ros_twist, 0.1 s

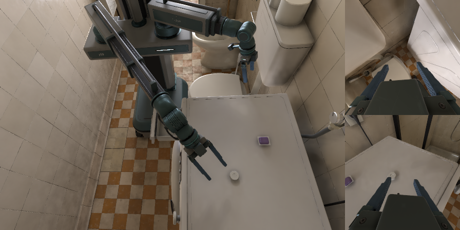R 795 371 914, 52 56 -65, 61 -77 -18, 64. L 288 582 839, 13 22 -97, 87 -50 0, 80. Camera 984 306 1638, -50 -12 -86, -3 99 -12

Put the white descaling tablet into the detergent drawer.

right_twist: {linear: {x: -0.020, y: 0.166, z: -0.041}, angular: {x: -0.52, y: -0.13, z: 0.04}}
right_gripper: {position: 0.064}
left_twist: {linear: {x: 0.000, y: 0.000, z: 0.000}, angular: {x: 0.00, y: 0.00, z: 0.00}}
left_gripper: {position: 0.080}
